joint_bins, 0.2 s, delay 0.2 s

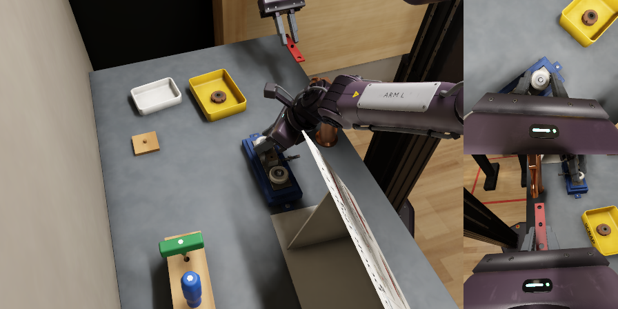R joints 6 82 -50 127 -35 13 -156, 257 -143 124, -5 75 -66, 100 6 0, 21. L joints 70 57 -122 117 -8 -32 -99, 402 118 53, 43 -36 -83, -64 -77 0, 41. Torso joints 882. Base. Camera 612 704 774, -14 -61 -78, -97 24 -2

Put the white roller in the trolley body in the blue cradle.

128 128 128 128 128 128 128 0 128 128 128 128 128 128 128 134 128 128 128 128
